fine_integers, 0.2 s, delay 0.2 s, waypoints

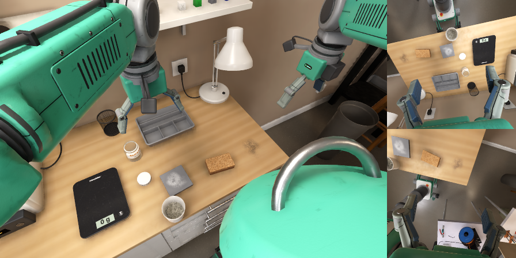R 381 -389 1283, 0 0 -100, 0 -100 0, 116. L 475 -6 1315, 0 0 -100, 0 100 0, 116. Base. Camera 169 56 1655, 54 -30 -79, -49 -87 0
38071,-38872,128325,-31390,23,35,11600,47453,-642,131453,1,-31394,-51,11600,0,0,0

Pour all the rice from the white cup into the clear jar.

38076,-38971,128290,-31405,29,21,11598,47447,-771,131447,-6,-31409,-22,11597,3607,-7730,-387
